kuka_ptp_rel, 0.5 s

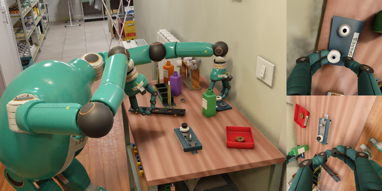R joints 119 48 -56 122 88 -92 -123, 418 21 161, 32 25 -91, -65 -65 -40, 12, tips 0 -15 145, 12 14 146, -12 14 146. L joints 100 70 -63 51 -90 94 -132, 626 452 28, 0 -1 -100, -73 -68 1, 28, tips 0 23 145, 12 -21 146, -12 -23 147. Torso joints 389. Base. Camera 752 -947 688, -31 85 -42, 95 31 -6

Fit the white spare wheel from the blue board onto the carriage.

R: GRIP(0.1)
L: PTP_REL {A1 8.39, A2 0.12, A3 0.20, A4 -3.17, A5 -1.28, A6 7.90, A7 -1.09}
L: GRIP(12.8)
L: SET_thumb({thumb_x 0.0, thumb_y -1.1, thumb_z -0.6})
L: SET_index({index_x 0.0, index_y 1.0, index_z -0.1})
L: SET_middle({middle_x 0.0, middle_y 2.1, middle_z -1.1})
